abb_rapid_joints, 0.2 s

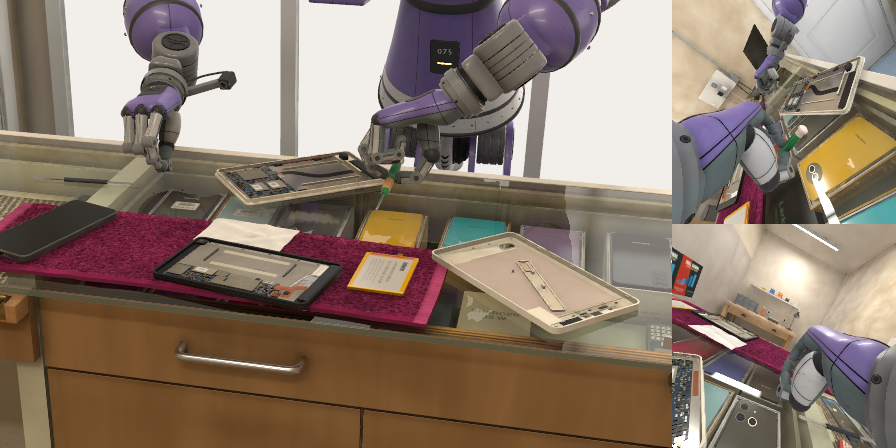R joints 121 60 -114 90 1 -21 108, 690 -307 31, 55 16 -82, 83 -5 55, 0, tips 17 40 106, 19 53 108, 7 44 71, -10 41 63. L joints 125 11 -124 40 -10 55 87, 673 -2 42, 22 -19 -96, 3 98 -19, 2, tips 18 -34 106, 19 -57 108, 6 -45 65, -10 -43 57. Torso joints 421. Camera 1964 187 538, -90 -18 -39, -20 98 2
T_ROB_R: MoveAbsJ [120.6,60.3,-114.0,89.5,1.3,-21.4,108.1], vmax, fine, tool0;
T_ROB_R: g_MoveTo 0.0;
T_ROB_R: Set_thumb [17.2,40.4,105.8];
T_ROB_R: Set_index [19.0,52.5,107.6];
T_ROB_R: Set_middle [6.7,43.5,70.9];
T_ROB_R: Set_ring [-9.9,41.0,62.9];
T_ROB_L: MoveAbsJ [125.3,10.7,-123.6,40.1,-10.3,55.0,86.6], vmax, fine, tool0;
T_ROB_L: g_MoveTo 2.0;
T_ROB_L: Set_thumb [17.9,-33.7,106.5];
T_ROB_L: Set_index [18.8,-56.9,107.9];
T_ROB_L: Set_middle [6.4,-44.6,64.9];
T_ROB_L: Set_ring [-9.8,-42.8,57.4];
Set_torso [420.7];

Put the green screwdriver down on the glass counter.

T_ROB_R: Set_thumb [17.3,41.7,105.8];
T_ROB_R: Set_index [19.0,51.2,106.8];
T_ROB_R: Set_middle [6.6,43.7,71.1];
T_ROB_R: Set_ring [-9.9,41.0,63.0];
T_ROB_L: MoveAbsJ [124.6,12.6,-123.0,43.1,-13.3,51.5,77.8], vmax, fine, tool0;
T_ROB_L: g_MoveTo 0.1;
T_ROB_L: Set_thumb [17.9,-36.0,105.2];
T_ROB_L: Set_index [19.4,-52.9,106.0];
T_ROB_L: Set_middle [6.4,-44.6,65.0];
T_ROB_L: Set_ring [-9.7,-42.8,57.4];
